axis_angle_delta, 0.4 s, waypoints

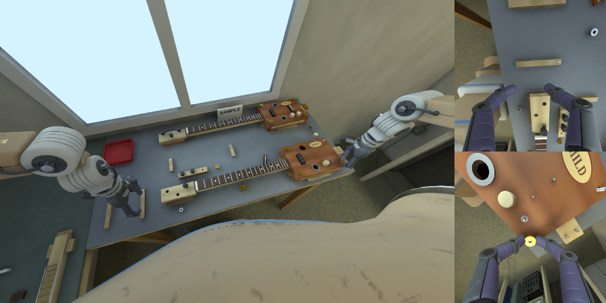R 267 -589 65, 0 0 -100, 77 -64 0, 13, tips 0 -15 145, 0 14 146. L 296 249 102, 0 0 -100, 100 0 0, 47, tips 0 32 146, 0 -32 146. Base. Head -14 57. Camera 83 -20 647, 52 -13 -84, -25 -97 0

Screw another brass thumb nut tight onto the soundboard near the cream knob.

right position: 0.0 0.0 0.0; rotation: -0.01 0.00 -1.00 29.6; gripper: 0.0; thumb: 0.0 0.3 -0.1; index: 0.0 -0.5 -0.1
left position: 0.0 0.0 0.0; gripper: 4.7; thumb: 0.0 0.0 0.0; index: 0.0 -0.1 0.0
base: 0.0 0.0 0.0
head: 0.1 0.0
